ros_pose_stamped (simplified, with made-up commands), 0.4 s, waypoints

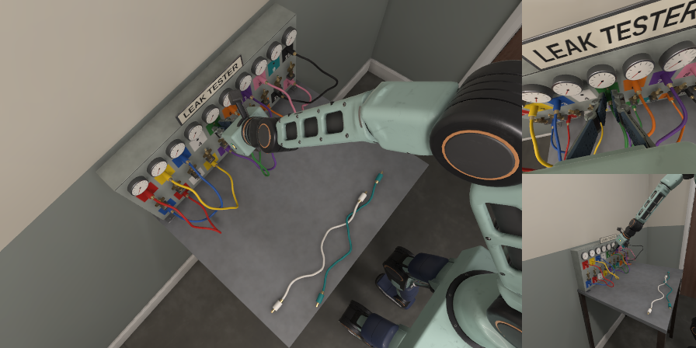R 724 22 210, 73 1 -68, 1 -100 -1, 13. Base. Camera 319 223 938, 30 -21 -93, -75 -65 -10
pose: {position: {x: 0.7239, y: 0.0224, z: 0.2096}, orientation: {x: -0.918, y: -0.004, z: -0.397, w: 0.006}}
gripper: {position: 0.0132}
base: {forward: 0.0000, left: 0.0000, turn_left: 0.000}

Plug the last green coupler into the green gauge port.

pose: {position: {x: 0.7370, y: 0.0196, z: 0.2126}, orientation: {x: -0.917, y: -0.006, z: -0.399, w: 0.004}}
gripper: {position: 0.0002}
base: {forward: 0.0002, left: 0.0002, turn_left: 0.000}
